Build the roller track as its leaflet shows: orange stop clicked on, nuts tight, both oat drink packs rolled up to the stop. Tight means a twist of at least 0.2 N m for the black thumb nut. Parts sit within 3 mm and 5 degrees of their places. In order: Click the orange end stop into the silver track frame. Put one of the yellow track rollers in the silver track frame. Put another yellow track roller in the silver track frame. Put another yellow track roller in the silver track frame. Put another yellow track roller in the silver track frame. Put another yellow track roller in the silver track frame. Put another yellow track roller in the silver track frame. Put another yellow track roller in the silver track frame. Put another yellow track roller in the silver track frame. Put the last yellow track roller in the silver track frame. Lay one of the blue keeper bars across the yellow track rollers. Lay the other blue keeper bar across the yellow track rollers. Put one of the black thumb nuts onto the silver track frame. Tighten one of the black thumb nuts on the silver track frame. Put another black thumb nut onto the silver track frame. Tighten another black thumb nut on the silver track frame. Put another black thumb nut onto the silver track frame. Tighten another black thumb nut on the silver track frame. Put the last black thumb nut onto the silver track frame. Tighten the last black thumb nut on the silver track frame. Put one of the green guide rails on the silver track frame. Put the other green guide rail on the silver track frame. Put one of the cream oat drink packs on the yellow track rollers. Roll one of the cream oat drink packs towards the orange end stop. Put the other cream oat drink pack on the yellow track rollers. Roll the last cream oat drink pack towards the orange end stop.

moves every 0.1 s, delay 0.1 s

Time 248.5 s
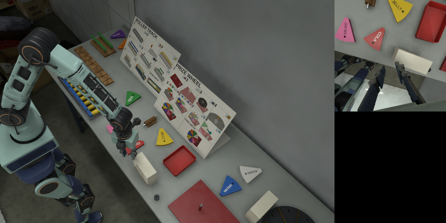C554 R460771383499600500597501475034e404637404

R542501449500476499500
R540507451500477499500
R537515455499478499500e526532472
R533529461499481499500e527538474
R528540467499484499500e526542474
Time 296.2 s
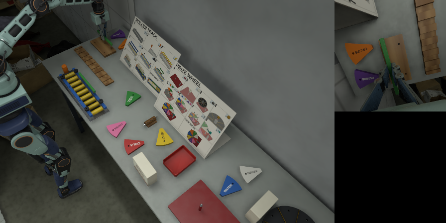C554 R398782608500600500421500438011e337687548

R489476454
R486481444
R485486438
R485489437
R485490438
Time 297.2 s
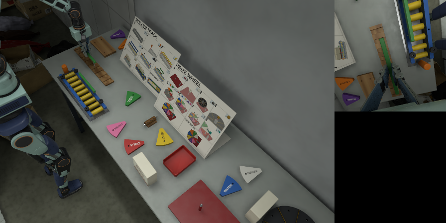C554 R382766545500600501421501439011e318639522

R486492438
R487494438
R487502439
R488511441
R489518445
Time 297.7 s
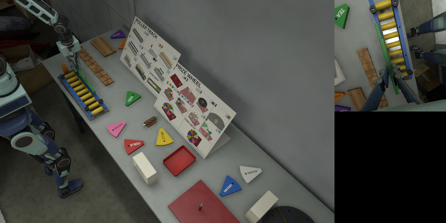C554 R374766512500600501421501439011e318628504

R489521450
R492520463
R495516477
R498509490
hold
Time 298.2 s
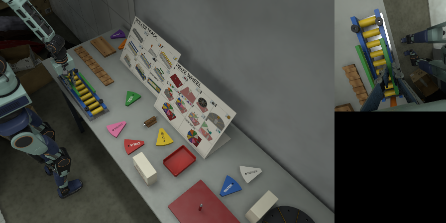C554 R370775495500600500421500439011e326628501

hold
hold
hold
R501504500
R500508500
R500509500499500499500
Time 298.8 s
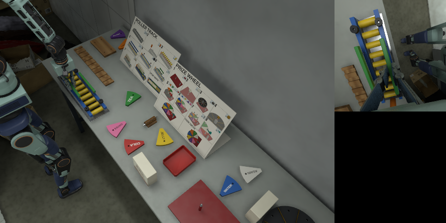C554 R370776495500600500421500439011e328629502

R500508500
R500505500
hold
hold
hold
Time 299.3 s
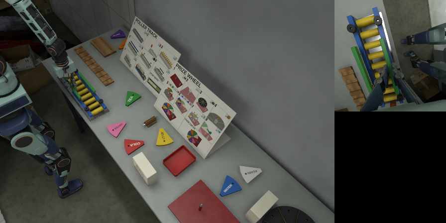C554 R370779495500600499421500439011e330630503

hold
R500502500
R500504500
R500505500
R501505500
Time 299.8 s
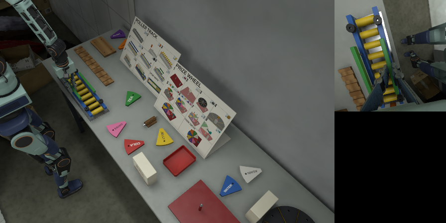C554 R370780495500600499421500439011e331631503

hold
hold
R500500500500500499500
hold
hold
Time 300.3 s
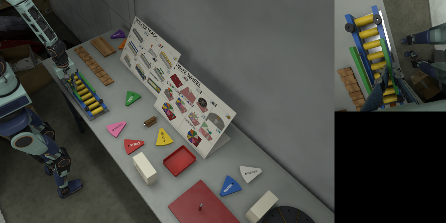C554 R370781494501600499421500439011e332631503

R500501501500500500513
hold
hold
hold
hold
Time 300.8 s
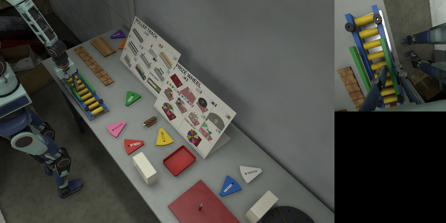C554 R370781495500600499421500439024e332631503

hold
R500494500
R500489500
R500487500
R500489500
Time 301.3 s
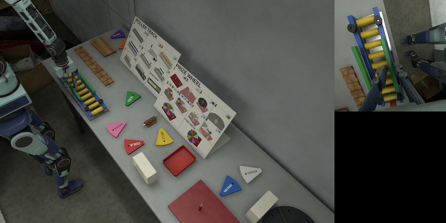C554 R370777495501600500421500439024e328629502

R500494500
hold
R500500500
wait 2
B500497500
B500490500
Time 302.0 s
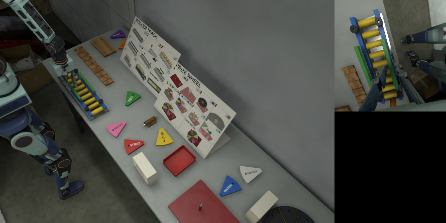C554 R370776495501600499421500439024e327629501

B500483500
B500477500
B500472500
R500500500 B500468500
B500466500
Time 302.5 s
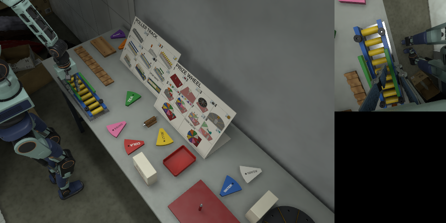C554 R377776486501600499421500439024e335629491

B500467500
B500468500
B499470500
B499474500
B500480500
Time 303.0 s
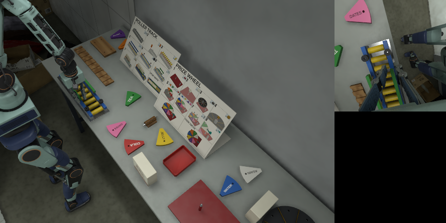C554 R388776472501600499421500439024e345629477

B500487500
B500494500
hold
hold
hold
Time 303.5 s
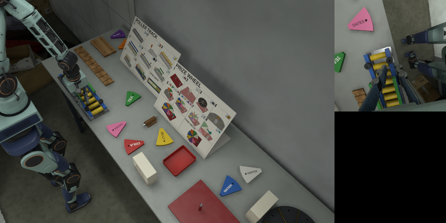C554 R391776468501600500421500439024e347629474

hold
R508499492500492500540
R517498482500482500540
R529498471500471500540
R538497462500461499539
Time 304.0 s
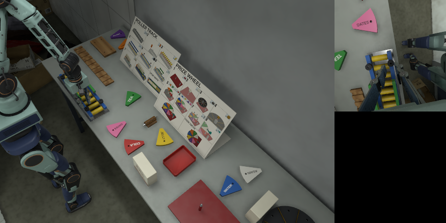C554 R395775463500600500433500426039e353629470

R544496454500454499500
R546496451500452500500
R548496450500450499500
R548495450500449499500
R547495449500449499500
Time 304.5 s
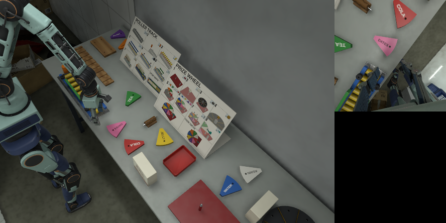C554 R419773438500600501515501401072e370633453

R547496450499450499500
R547496451499451499500
R548495451500450499500
R547496450500450499500e524523464
R548496449500449498500e523527464
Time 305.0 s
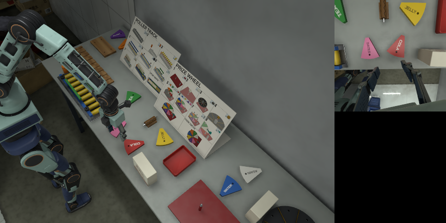C554 R445771411498600502589502454072e385644433

R548496451500449498500
R547495451499450498500
R541496457499457498500
R535497465500464498500
R525502476500475498500
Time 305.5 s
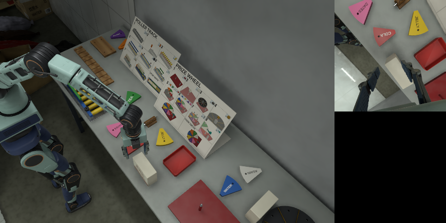C554 R468769385499600501592501539072e395663413

R514506486499486499500
R507505495499493499500
hold
hold
hold
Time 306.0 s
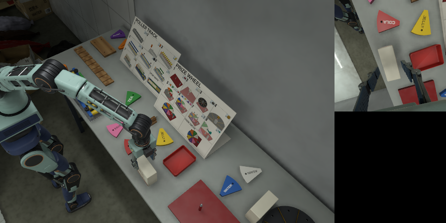C554 R473771379499600501582500557072e397669411

hold
hold
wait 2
R499508501
R498516501
R499521501
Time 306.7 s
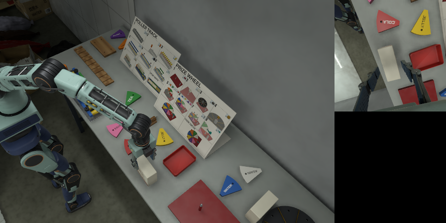C554 R473773380500600500583500556072e398669410

R500520500
R500519500
R500517500
R500511500
hold
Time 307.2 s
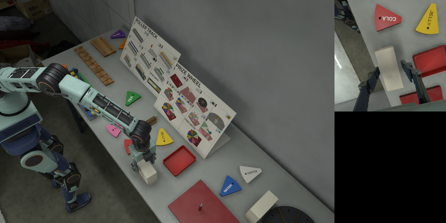C554 R473783380499600501583500556072e400674410

hold
R500500500500500500471
R500500500
hold
hold
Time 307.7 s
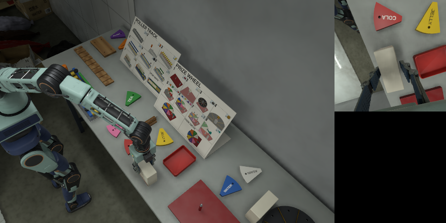C554 R473783380499600500583500556052e399674410

hold
hold
hold
hold
R499487502
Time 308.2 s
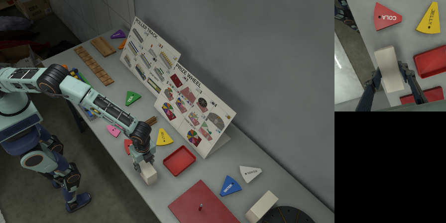C554 R473783380500600500583500556051e399674410

R496474505
R488465516
R477466529
R470474539
R465482544500499500500
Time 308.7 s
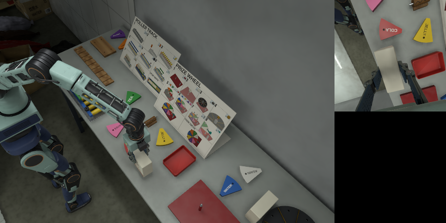C554 R464770391501600500583500556051e391655417

R463490546
R463493546e479471525
R463495546
R462495547501499501500
R463495545
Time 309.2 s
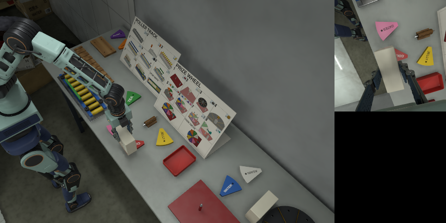C554 R444766417501600500582499558051e378638430

R463495546
R463495547500499501500
R463495547
R463495546
R463496546
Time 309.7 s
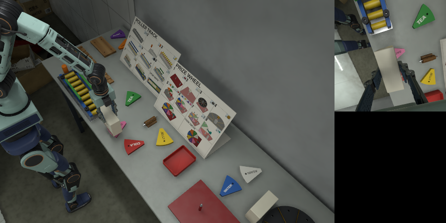C554 R425765442501600500581499558051e364629441

R463495546501499501500
R463495547
R463496547500499501500
R462498547
R462499547
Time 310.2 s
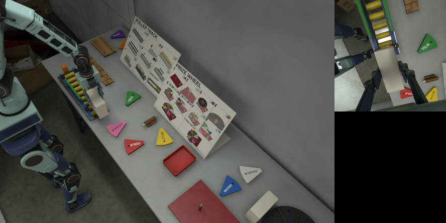C554 R405763468500600500580500559051e353624449

R464499545501499500500
R464499546
R464499546
R465501544
R468504541501499501500
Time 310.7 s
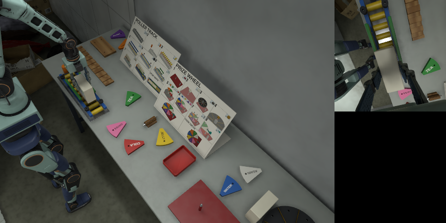C554 R385764493501600500580500560051e346623457

R477507530
R485508519
R494504508
hold
hold
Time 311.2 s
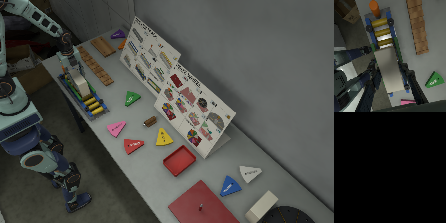C554 R378768502500600501580500561051e348625462

R500498499
hold
hold
hold
R500498499
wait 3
R500505500e501502508
R499511500e505505512
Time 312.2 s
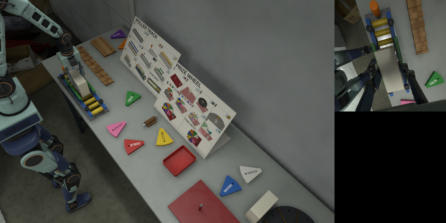C554 R378768502500600501580500561051e348625463

R499511500499500499500e507506509
R500507499e505505505
R500503500e502502503
Re500501501
R499499500500500500500
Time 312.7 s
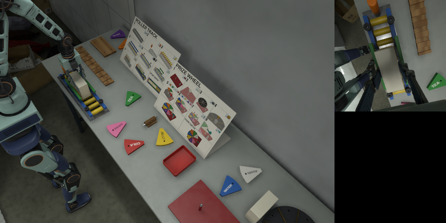C554 R378773502500600500580500561051e350627466

hold
hold
hold
R500501499500500500515
hold
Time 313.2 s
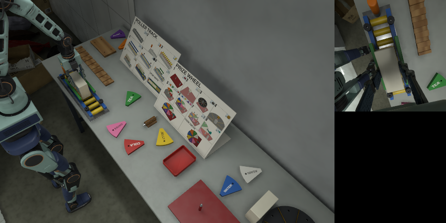C554 R378773502500600500580500560051e351627465

hold
hold
hold
hold
R507499491
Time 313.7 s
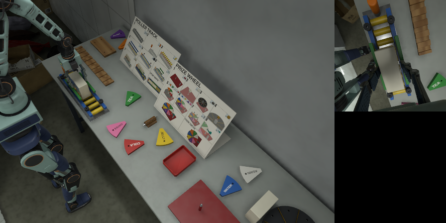C554 R378773502500600500580500560066e350627466

R515498481
R521498474
R523497471
R521497473
R517498479
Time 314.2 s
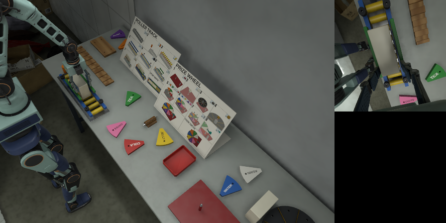C554 R388772489500600501580500560066e353626458

R510499488
hold
hold
R500500500500500500460
R500500500500500500460
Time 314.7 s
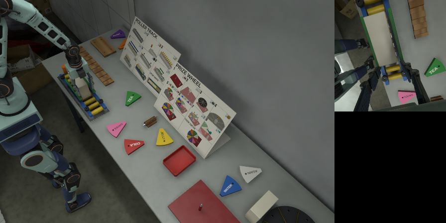C554 R390771486500600501580500561065e354626457

R500500500500500500460
R500500500500500500465
hold
hold
hold
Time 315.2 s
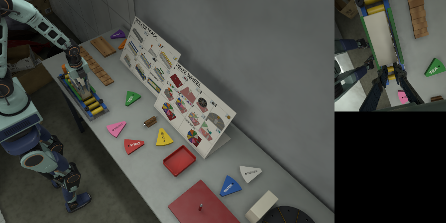C554 R390771486500600501580500561020e354626457

hold
R493500509
R486499518
R482499524
R480500526
R479500527500500500500
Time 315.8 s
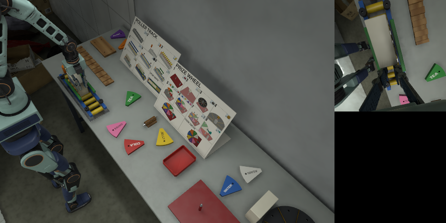C554 R384771495500600500580500561020e351626461

R479500527
R479500526
R480500525
R482500522
R486500517
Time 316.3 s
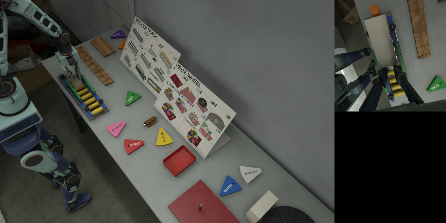C554 R373771509500600500580500560020e348626468

R491500512
R494500508
R497500504
R499500502
hold
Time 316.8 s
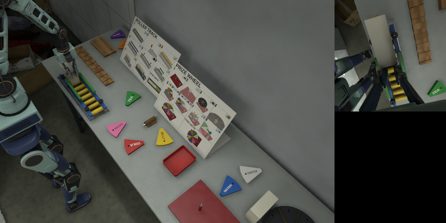C554 R370771512500600500580500560020e347627469

hold
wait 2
R500500501
hold
hold
R502491498
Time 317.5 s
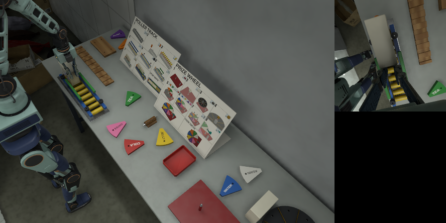C554 R370771512500600500580500561020e347627470

R504482495
R503475495
R501475498
R501484500
R500494500
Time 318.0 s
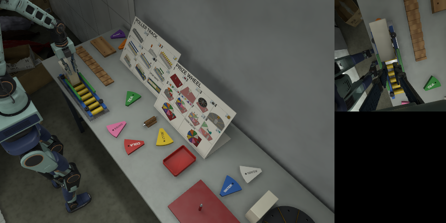C554 R371760511500600500580500561020e341623461

R500500500
hold
hold
B500499500
B501497500
B502494500
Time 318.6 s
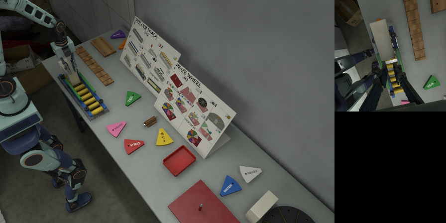C554 R371760511500600500580500560020e342623461

B503491500
B503488500
B503485500
B504483500
B505481500
